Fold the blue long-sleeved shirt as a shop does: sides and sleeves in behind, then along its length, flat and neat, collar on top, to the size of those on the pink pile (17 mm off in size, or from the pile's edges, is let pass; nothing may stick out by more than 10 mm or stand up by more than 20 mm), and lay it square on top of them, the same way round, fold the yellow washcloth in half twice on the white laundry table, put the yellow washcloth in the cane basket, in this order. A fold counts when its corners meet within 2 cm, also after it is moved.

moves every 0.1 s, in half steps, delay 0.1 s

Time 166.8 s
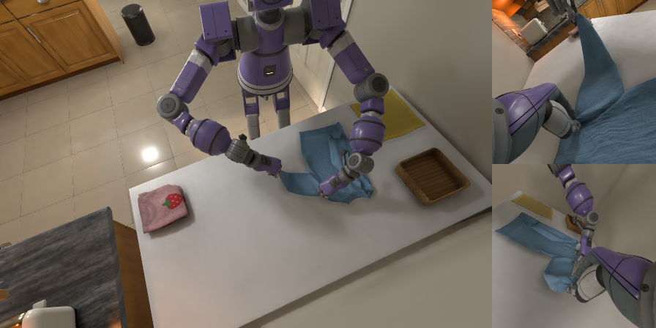C562 R504723359509600499599491489000t517541623i517557624m506545563r489543556e415665399 L560754348500600499589500546000t516460623i517444624m507455563r490457556e599679423

R504496495 L502498493
R504496495 L504496495
R506496495 L502496496
R508496497500498500500 L502496496503500500500
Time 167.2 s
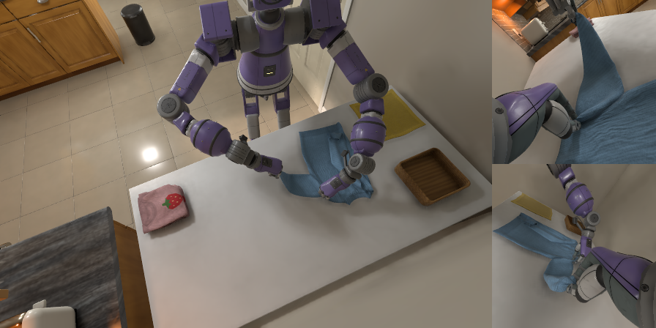C562 R505722358510599499599490490000t517541623i517557624m506545563r489543556e416665398 L561753347500600499588500547000t516460623i517444624m507455563r490457556e599679422

R508494497 L502496496
R508492497 L502496496
R506492498 L502496496
R507492500502498499500 L502494496
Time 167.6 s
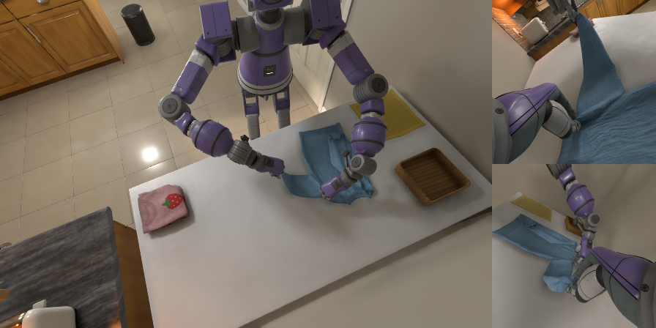C562 R507720358510599499599490490000t517541623i517557624m506545563r489543556e417664398 L561752346500600501588500547000t516460623i517444624m507455563r490457556e598678421

R508490501500496497500 L503494498498498501500
R511488502499494496500 L504494499
R516482505501494494500 L504494499500500503500
R520476507501494494500 L504492499498500504500
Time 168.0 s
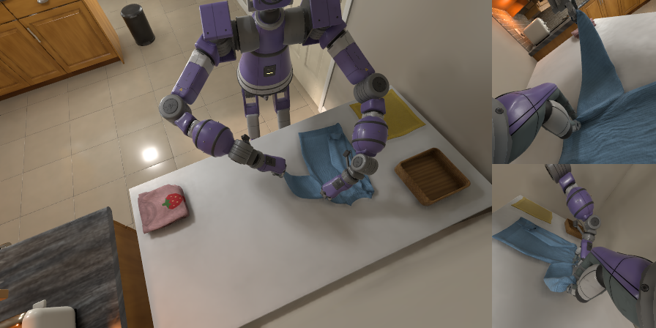C562 R509718358513599500599487494000t517541623i517557624m507545563r489543556e418665397 L562751346499600500588501547000t516460623i517444624m507455563r490457556e599678422

R524468509500494493500 L506494501498500504500
R530464513500492493500 L508492501
R534464515501492494500 L511492502500500503500
R535462513501494494500 L511492502498500504500
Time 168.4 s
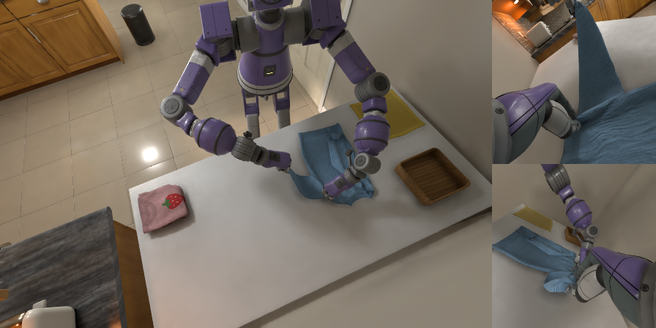C562 R515711360517598501598483499000t517541623i517557624m506545563r489543556e421664395 L563749346497600499588503547000t516459623i517444624m507455563r490457556e600678423

R538458514500494493500i506468482 L510492503498500504500
R538460517500492493500e516486485 L510492503
R538462517501492494500 L510492503500500503500
R537466515501494494500 L510494503498500504500
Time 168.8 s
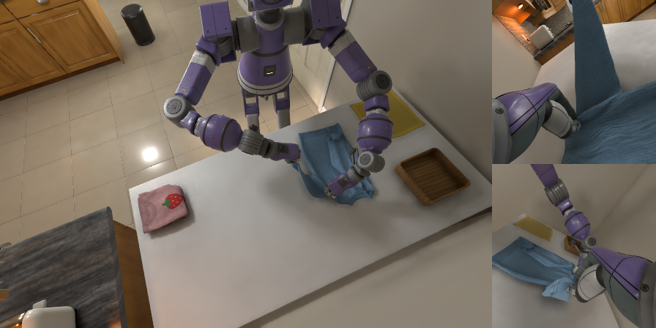C562 R525701364522597502597478505000t517541623i516557624m507545563r489543556e425661392 L566747346494600498588506547000t516459623i517444624m507455563r490457556e602678424

R537470515500494493500 L508494501
R534474515500494493500 L510496503497500502500
R532478513501494494500 L510496503498500504500
R531482514502494493500 L510498503
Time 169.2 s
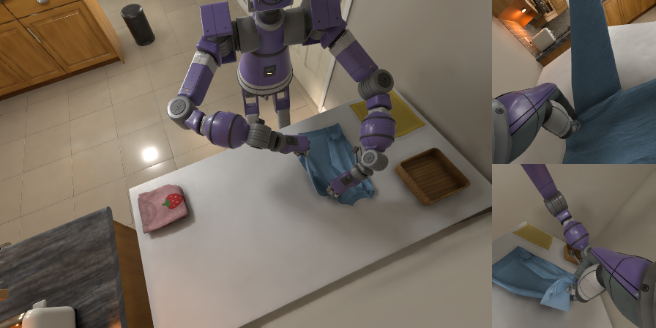C562 R532695367526596503596473509000t517541623i516557624m507545563r489543556e429660390 L568746347492600496588509547000t516459623i517444624m507455563r490457556e604678426

R531482514502494493500 L508498501500500503500
R528482514501496494500 L507498502
R529484515500496493500 L508498504497500502500
R529486515500496493500 L508498504
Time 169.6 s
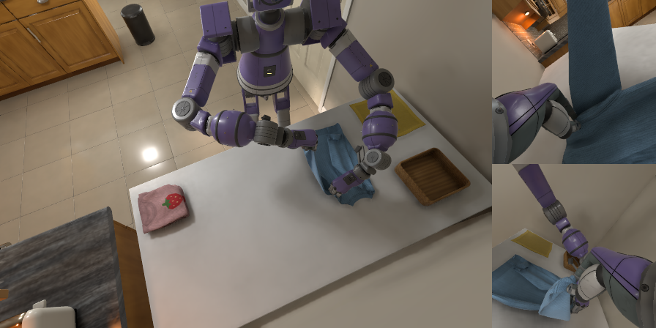C562 R539691370531595505594468513000t518541623i516557625m506545563r489543556e433661388 L569745347490599495588511547000t516459623i517444624m507455563r490457556e605678427

R529486515501494494500 L508498504500498503500
R528486514501494494500e518496494 L508498501500498503500
R527488515502496493500 L510500503498500504500
R527488515502496493500 L508498504
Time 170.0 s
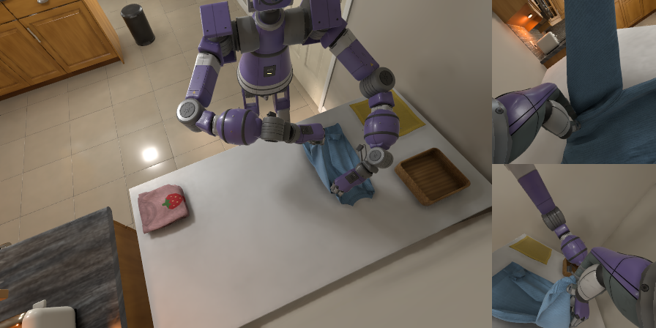C562 R545688374535594507592465516000t518541623i516557625m507545563r489543556e437661387 L571745348488599494587513548000t516459623i517444624m507455563r490457556e606678429

R527490515501496494500 L508498504500500503500
R525490513499496496500 L507498502
R524492515501496494500 L507500502498498501500
R524494515501496494500 L507500502
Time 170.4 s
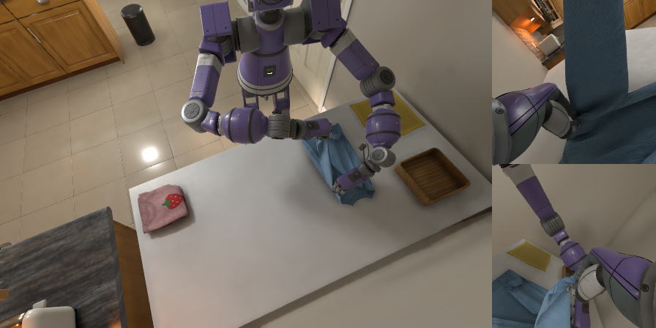C562 R551686377538592508590461518000t518541623i516557625m507545563r489543556e442662386 L573745349486599493587515547000t516459623i517444624m507455563r490457556e607678430

R522496513501496494500 L507500502500500503500
R520494513 L507500502500500503500
R513496508500498497500
Li506532482
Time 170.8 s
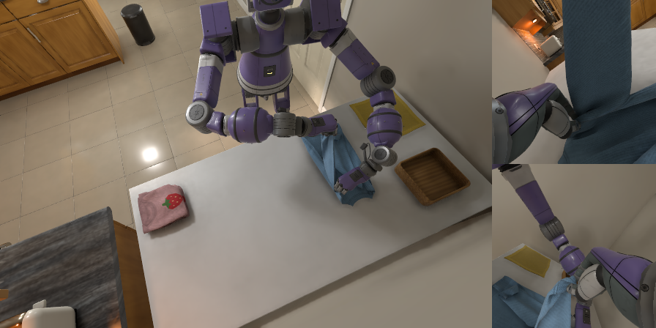C562 R555685380541591510588458520000t518541623i516557625m507545563r489543556e445663386 L574745349485599492586517548000t516459623i517444624m507455563r490457556e607678430

hold
hold
hold
hold
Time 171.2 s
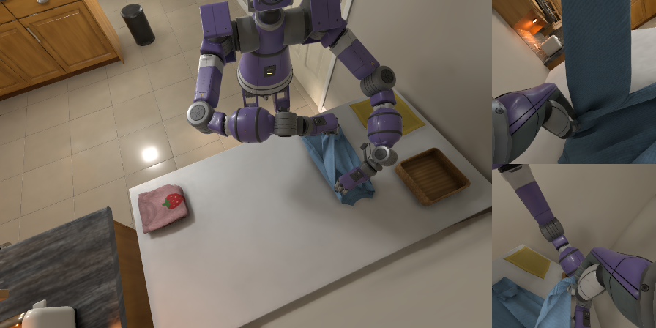C562 R556685380542590510588457520000t518541623i516557625m507545563r489543556e445663386 L574745349485599492586517548000t516460623i517444624m507455563r490457556e607678430

hold
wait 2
R501496502 L503500500498500501500
R504492502
R507490502500498500500 L504500502
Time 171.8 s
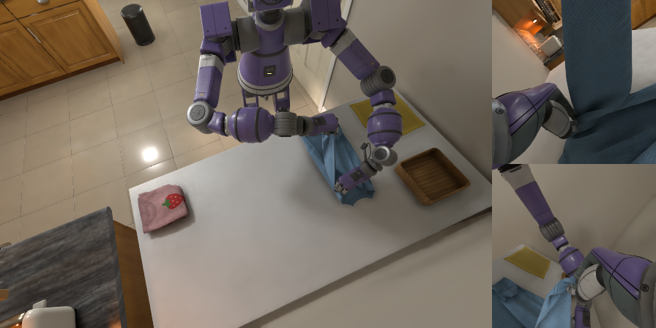C562 R556684380542590510588457520000t518541623i516557625m507545563r489543556e445663386 L574745349485598492586518548000t516460623i517444624m507455563r490457556e607679431

R508492501 L504498502498500501500
R508492501 L506500501
R510490503 L504500499500500503500
R510492503500498497500 L503500500500500503500
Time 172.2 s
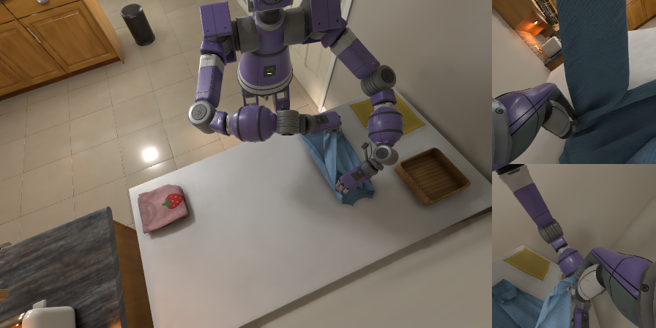C562 R558682380541590510588457521000t518541623i516557625m507545563r489543556e447662385 L575744349484598491586518548000t516460623i517444624m507455563r490457556e607679431

R512492503 L504500502
R514494505 L505500504498500501500
R515494506500498497500 L507500502498500504500
R515496506 L507502502
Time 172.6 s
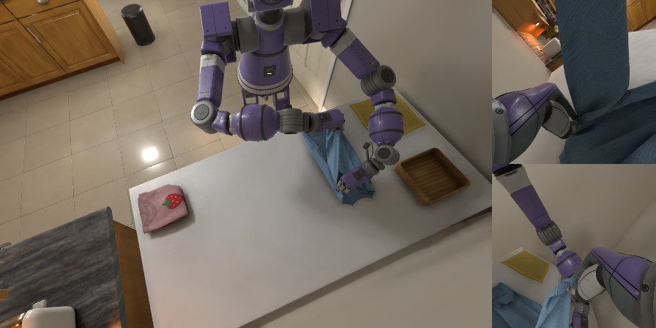C562 R561681381543590511587456522000t518541623i516557625m507545563r489543556e450662385 L576744350482598490585521548000t516460623i517444624m507455563r490457556e608679432

R515496506e513492498 L504500502498500501500
R518498507500498500500e515492496 L506500501497500502500
R518500507e516498498 L507500502
R517504509502498499500e516504501 L507504502500500503500
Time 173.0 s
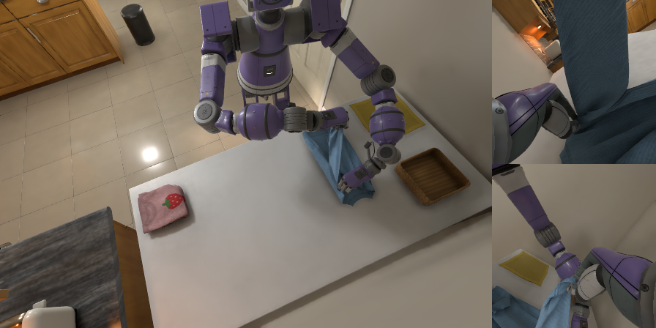C562 R564680383543589512586455523000t518541623i516557625m507545563r489543556e453661385 L577744350480597489585523547000t516460623i517444624m507455563r490457556e608680433

R518504511500498497500 L508500501498498504500
R518510511 L507504502498498504500
R520512513500498500500 L507506502
R521512514500496500500 L504506502498498504500
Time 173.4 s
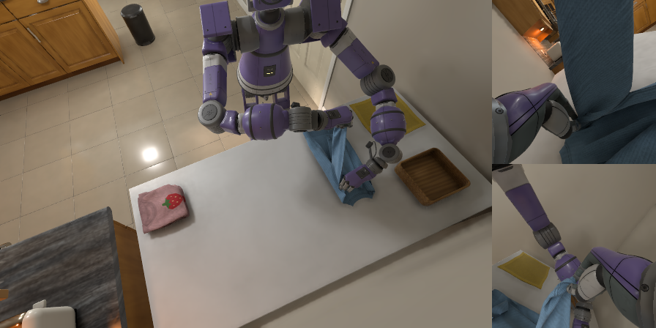C562 R569682385544589513586455524000t518541623i516557625m507545563r489543556e457662385 L579745350478597487584526548000t516460623i517444624m507455563r490457556e608680434

R520514513 L505506504
R520516513500498497500 L507506502
R520518513 L507504502498500501500
R518518514500498500500 L504506502498498504500
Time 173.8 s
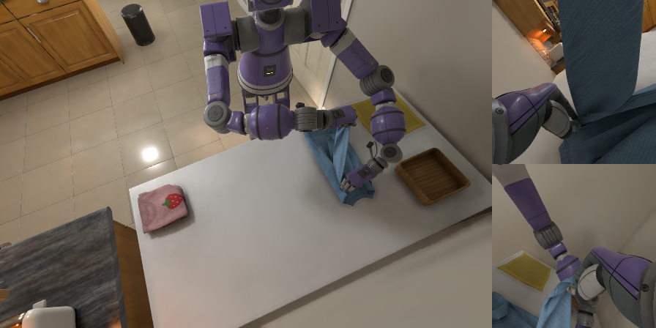C562 R573685388544589514585454526000t518541623i516557625m507545563r489543556e461665386 L580746351476596486583527548000t516460623i517444624m507455563r490457556e608681434

R518518514 L506506501498498504500
R517518512500498500500 L504506502
R515518513 L504504502498500501500
R513516510 L504504502
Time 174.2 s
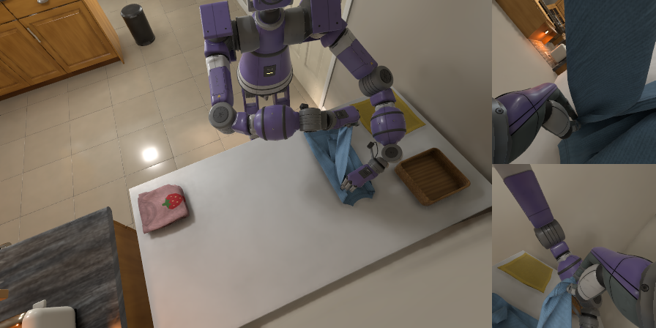C562 R577689391544589514585454527000t518541623i516557625m507545563r489543556e464667387 L581747351474595485582530548000t516460623i517444624m507455563r490457556e607682435

R512514509 L503504500498498501500
hold
hold
R500500500
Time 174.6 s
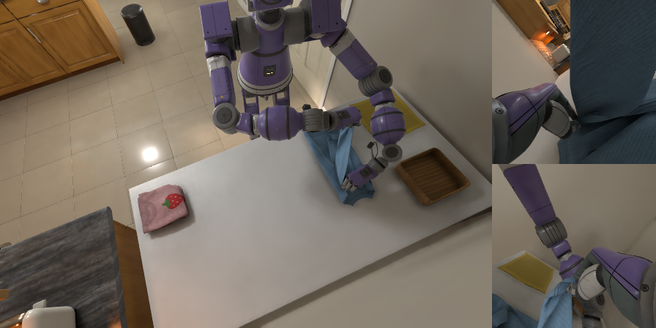C562 R579692392544589514585454527000t518541623i516557625m507545563r489543556e465668387 L582748351474595484582531549000t516459623i517444625m507455563r490457556e607683435

hold
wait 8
R505506504500498500500
R509512508
R511514512500500503500
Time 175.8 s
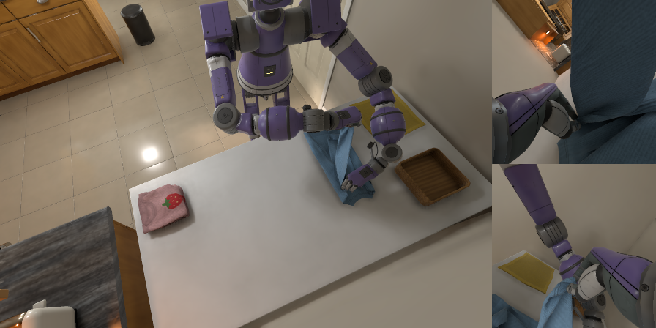C562 R580693394543589515584454528000t518541623i516557625m507545563r489543556e467669388 L582748351474595484582531549000t516459623i517444625m507455563r490457556e607683435

R512514513e512494499
R512516513498498501500
R511520514498498504500
R512520516
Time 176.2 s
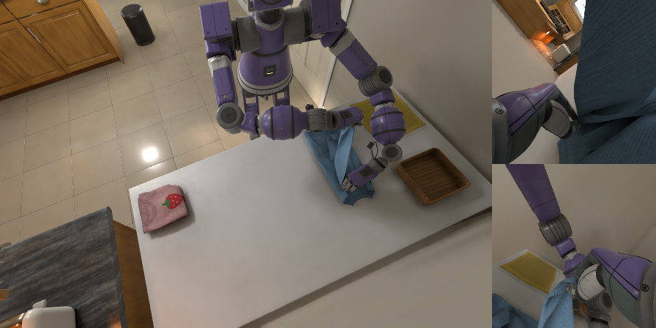C562 R582697396542590514585456528000t518541623i516557625m507545563r489543556e469669388 L582748351474595484582531549000t516459623i517444625m507455563r490457556e607683435

R512520516500500503500
R512522516498500504500
R509524516498498504500
R508524517498498504500
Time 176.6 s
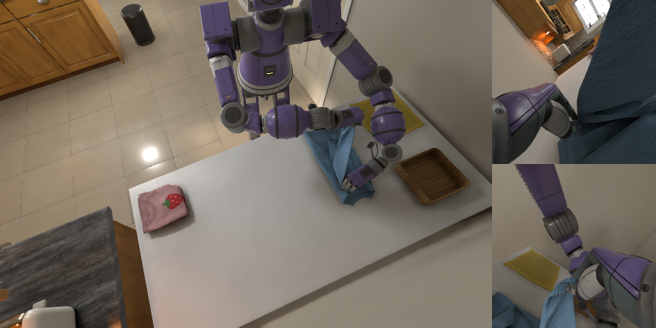C562 R585702400539591514586459529000t518541623i516557625m507545563r489543556e472670389 L582748351474595484582531549000t516459623i517444625m507455563r490457556e607683435

R505526516498500504500
R502524516498500504500
R499526516498498504500
R497526515498498504500
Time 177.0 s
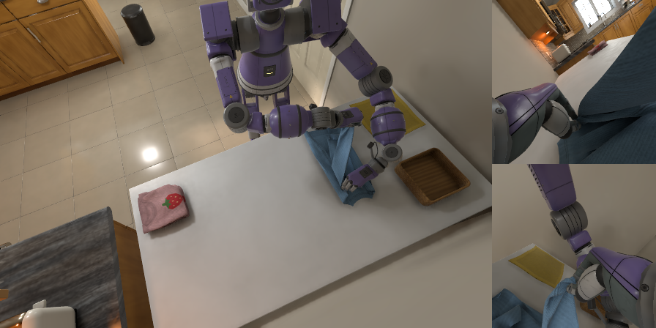C562 R585707403536592512587462531000t518541623i516557625m507545563r489543556e474671390 L582748351474595484582531549000t516459623i517444625m507455563r490457556e607683435

R493530518498500507500e502498499
R491528517499500508500e500494497
R488528517499500508500
R486530518498500507500
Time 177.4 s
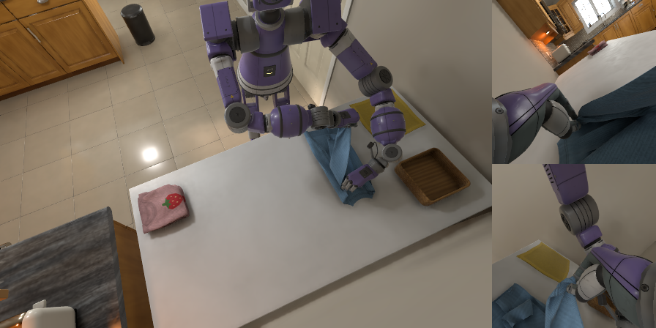C562 R583714407531594511589467531000t518541623i516557625m507545563r489543556e474671390 L582748351474595484582531549000t516459623i517444625m507455563r490457556e607683435

R485530517496500508500
R483530518496500508500
R483530518496500508500
R481530517499500508500
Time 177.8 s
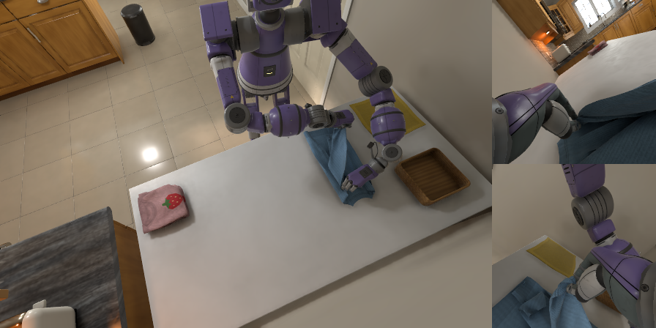C562 R579721411525596508591473532000t518541623i516557625m506545563r489543556e473672390 L582748351474595484582531549000t516459623i517444625m507455563r490457556e607683435

R481528517499500508500
R482530516497500510500
R482528516496500508500
R482526516496500508500
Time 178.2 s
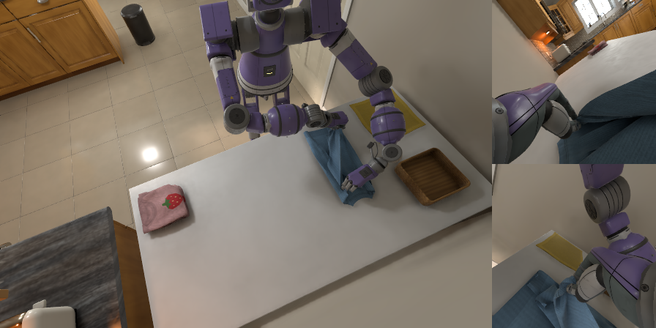C562 R575727414519598507593480532000t518541623i516557625m507545563r489543556e472673390 L582748351474595484582531549000t516459623i517444625m507455563r490457556e607683435

R484524515495500506500
R485524514491500504500
R484524512490500503500
R484522512490500503500e494506502
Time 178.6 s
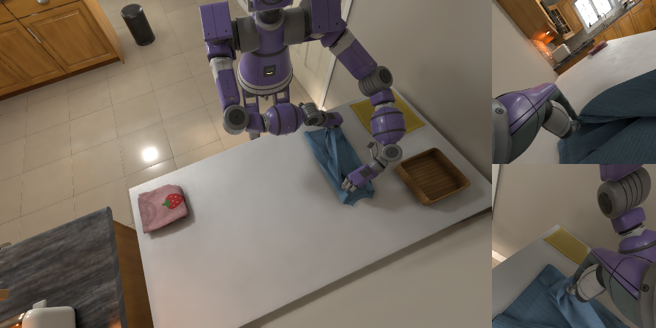C562 R571733418515599500593485533000t518541623i516557625m507545563r489543556e470675391 L582748351474595484582531549000t516459623i517444625m507455563r490457556e607683435

R484522512488500504500e495508504
R484522512488500504500e496512505
R484522512488502504500e495514506
R484520509490502503500
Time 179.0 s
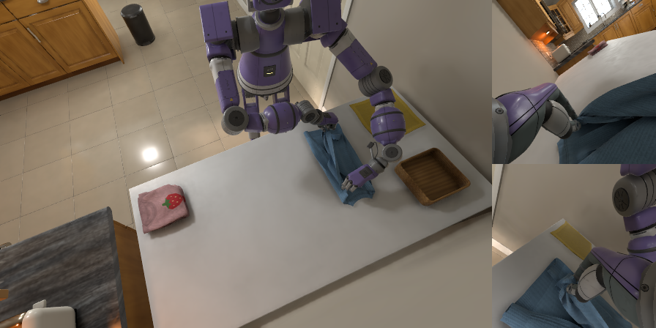C562 R567738420513599491594491533000t518541623i516557624m507545563r489543556e469678392 L582748351474595484582531549000t516459623i517444625m507455563r490457556e607683435

R484518509490500503500
R486516508490500503500
R487514510491500502500
R487514510492500503500
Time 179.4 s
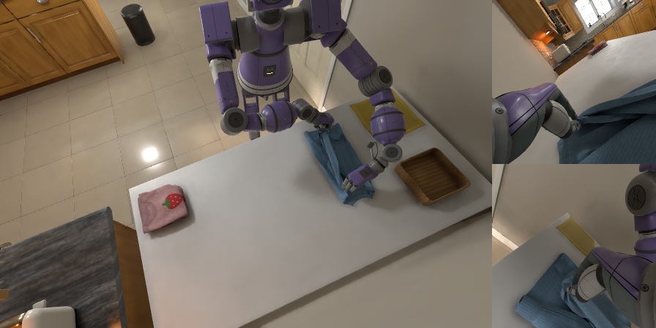C562 R564741421511598484594495534000t518541623i516557624m507545563r489543556e468681394 L582748351474595484582531549000t516460623i517444625m507455563r490457556e607683435

R488514507492500503500
R489514506491500502500t502532483
R489512506491502502500
R489510506494502502500
